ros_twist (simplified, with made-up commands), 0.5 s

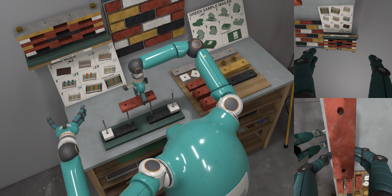R 431 -34 240, 1 0 -100, 95 -31 1, 49, tips 0 -33 145, 12 33 146, -12 33 146. L 433 348 460, 88 -41 -24, 42 91 0, 126, tips 0 75 145, 12 -74 147, -12 -74 147. Base. Camera -426 519 1421, 54 -37 -76, -65 -75 -10

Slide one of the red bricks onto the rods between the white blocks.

right_twist: {linear: {x: 0.000, y: 0.001, z: -0.047}, angular: {x: 0.00, y: 0.00, z: 0.00}}
right_gripper: {position: 0.034}
right_thumb: {thumb_x: 0.000, thumb_y: 0.000, thumb_z: 0.000}
right_index: {index_x: 0.000, index_y: 0.000, index_z: 0.000}
right_middle: {middle_x: 0.000, middle_y: 0.000, middle_z: 0.000}
left_twist: {linear: {x: 0.000, y: 0.000, z: 0.000}, angular: {x: 0.00, y: 0.00, z: 0.00}}
left_gripper: {position: 0.126}
left_thumb: {thumb_x: 0.000, thumb_y: 0.000, thumb_z: 0.000}
left_index: {index_x: 0.000, index_y: 0.000, index_z: 0.000}
left_middle: {middle_x: 0.000, middle_y: 0.000, middle_z: 0.000}
cmd_vel: {linear: {x: 0.000, y: 0.000}, angular: {z: 0.000}}
